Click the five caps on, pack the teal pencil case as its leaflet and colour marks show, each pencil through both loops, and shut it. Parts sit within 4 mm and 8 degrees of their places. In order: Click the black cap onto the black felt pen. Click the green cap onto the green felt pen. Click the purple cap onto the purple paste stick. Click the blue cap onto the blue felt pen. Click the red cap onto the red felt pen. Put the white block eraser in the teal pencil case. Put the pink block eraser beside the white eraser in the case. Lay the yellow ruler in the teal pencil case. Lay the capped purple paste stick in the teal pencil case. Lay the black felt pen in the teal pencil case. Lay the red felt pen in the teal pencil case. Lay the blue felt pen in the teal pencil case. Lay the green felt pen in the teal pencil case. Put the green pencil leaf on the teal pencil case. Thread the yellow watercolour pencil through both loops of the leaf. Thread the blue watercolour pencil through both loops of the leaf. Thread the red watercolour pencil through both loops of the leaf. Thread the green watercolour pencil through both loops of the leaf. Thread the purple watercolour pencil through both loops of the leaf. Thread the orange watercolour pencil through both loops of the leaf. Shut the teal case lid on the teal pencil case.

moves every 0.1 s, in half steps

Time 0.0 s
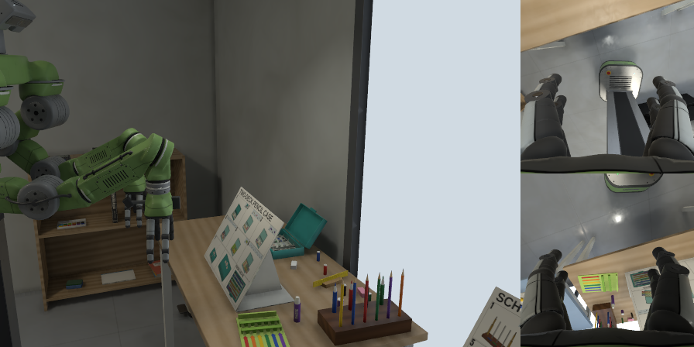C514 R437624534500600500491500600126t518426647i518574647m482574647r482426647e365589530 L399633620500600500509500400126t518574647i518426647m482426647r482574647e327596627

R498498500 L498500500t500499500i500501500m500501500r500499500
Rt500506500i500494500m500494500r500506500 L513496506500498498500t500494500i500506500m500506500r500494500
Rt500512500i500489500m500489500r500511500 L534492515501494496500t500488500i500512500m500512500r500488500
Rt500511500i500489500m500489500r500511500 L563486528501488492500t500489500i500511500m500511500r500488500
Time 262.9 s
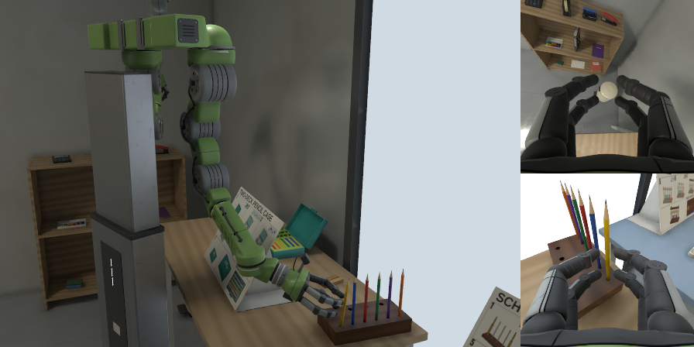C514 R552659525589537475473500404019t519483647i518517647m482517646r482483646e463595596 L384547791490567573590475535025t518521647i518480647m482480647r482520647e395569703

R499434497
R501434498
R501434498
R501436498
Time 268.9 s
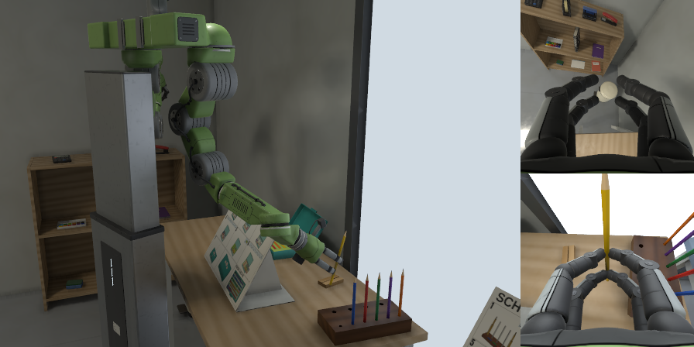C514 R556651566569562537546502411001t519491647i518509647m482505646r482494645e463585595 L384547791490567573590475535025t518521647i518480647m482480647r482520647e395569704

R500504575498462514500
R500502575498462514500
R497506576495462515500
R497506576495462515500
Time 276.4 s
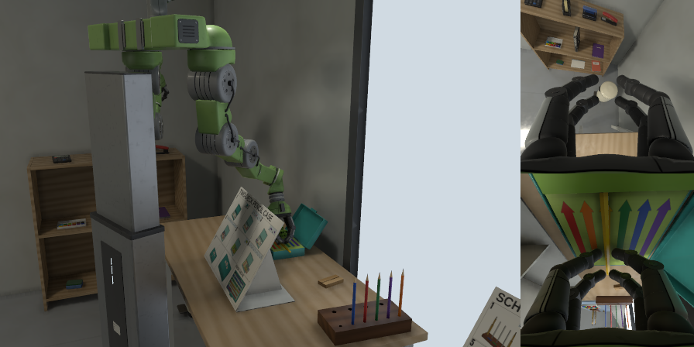C514 R525672663514588455595501532011t518487647i518514647m482509646r482490646e486581629 L384547791490567573590475535025t518521647i518480647m482480647r482520647e395569704

R519486445498500499500t500505500r500504500
R522494431t500505500i500494499m500497500r500504500
R523498423496500498500t500505500i500495500
R522500424496500498500t500502499i500496498m500495498r500504498
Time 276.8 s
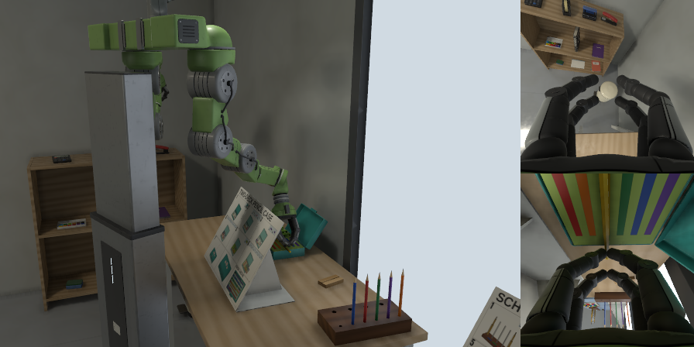C514 R529670650515588455595500532000t518493647i518507647m482507647r482493647e484583618 L384547791490567573590475535025t518521647i518480647m482480647r482520647e395569704

R519508440t500506497i500490496m500488495r500511495
R512516459496500498500t500504498i500493497m500492497r500507497
R504512486
R497506507i500495498
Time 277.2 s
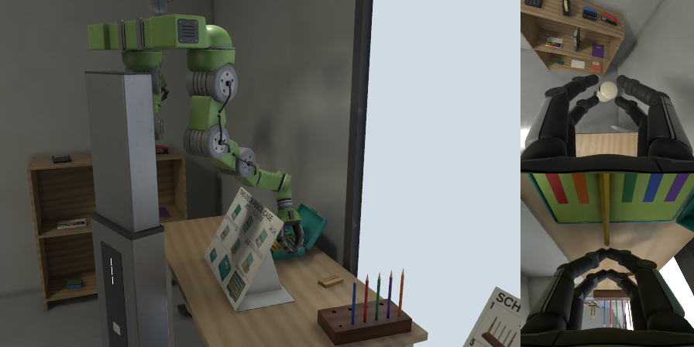C514 R532672642515587453595500532000t518494646i518506646m482505647r482493647e483584614 L384547791490567573590475535025t518521647i518480647m482480647r482520647e395569704

R492500523
R490500526m500494497
R489498528t500507497i500490496m500489495r500511495
R489498528t500510495i500486493m500484492r500516492
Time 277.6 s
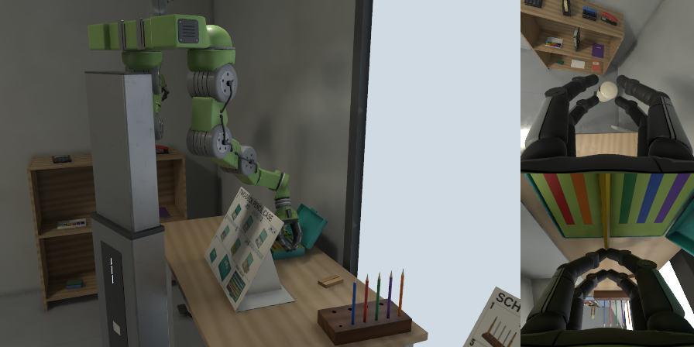C514 R531672647516587453595500532000t518494646i518505646m482505647r482494647e484584618 L384547791490567573590475535025t518521647i518480647m482480647r482520647e395569704

R491498524
R492498521i500486493
R494500517t500508496i500488494m500486493r500514494
R494500517i500487494r500515494
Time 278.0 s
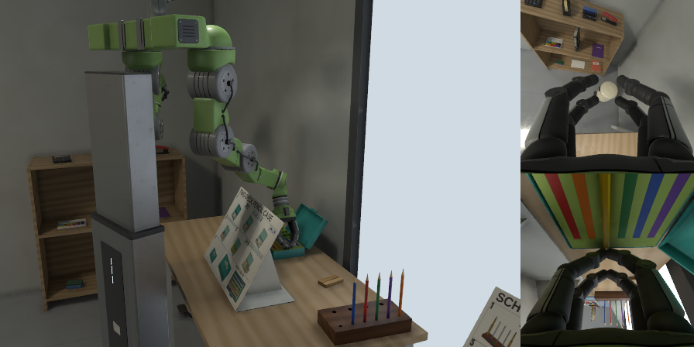C514 R529672652516587453595500532000t518494646i518505646m482505647r482494646e485583622 L384547791490567573590475535025t518521647i518480647m482480647r482520647e395569704

R494498517t500507497i500489495m500488494r500512495
R493498514t500504498i500494497m500492496r500508496
R496498509
Rt500505498i500493497m500491496r500509496
